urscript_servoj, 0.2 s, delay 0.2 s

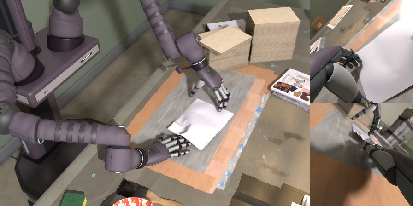R joints 48 85 71 74 -51 46 -63, 716 -175 754, 11 27 -96, 35 89 29, 31, tips 61 118 83, 27 159 110, 5 170 116, -19 161 111, -41 133 100. L joints -5 55 -3 88 -71 14 58, 751 135 824, -9 1 -100, -99 12 9, 112, tips 15 22 138, 21 -105 141, 4 -105 141, -12 -106 136, -28 -108 119. Torso joints 528. Camera 1140 -851 1748, -40 63 -66, 87 49 -6
servoj([0.8344, 1.4788, 1.2348, 1.2899, -0.8880, 0.8030, -1.1043]) # right
rq_move(185) # right
set_thumb([0.061, 0.118, 0.083]) # right
set_index([0.027, 0.159, 0.110]) # right
set_middle([0.005, 0.170, 0.116]) # right
set_ring([-0.019, 0.161, 0.111]) # right
set_little([-0.041, 0.133, 0.100]) # right
servoj([-0.0939, 0.9638, -0.0470, 1.5379, -1.2315, 0.2507, 1.0133]) # left
rq_move(5) # left
set_thumb([0.015, 0.022, 0.138]) # left
set_index([0.021, -0.105, 0.141]) # left
set_middle([0.004, -0.105, 0.141]) # left
set_ring([-0.012, -0.106, 0.136]) # left
set_little([-0.028, -0.108, 0.119]) # left
set_torso([0.528])

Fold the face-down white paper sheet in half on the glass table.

servoj([0.7932, 1.4354, 1.1970, 1.3086, -0.9031, 0.7781, -1.0254]) # right
set_index([0.028, 0.159, 0.110]) # right
set_little([-0.042, 0.136, 0.096]) # right
servoj([-0.0999, 0.9843, -0.0705, 1.5299, -1.2432, 0.2270, 1.0312]) # left
set_middle([0.004, -0.106, 0.140]) # left
set_ring([-0.012, -0.106, 0.135]) # left
set_little([-0.027, -0.108, 0.119]) # left
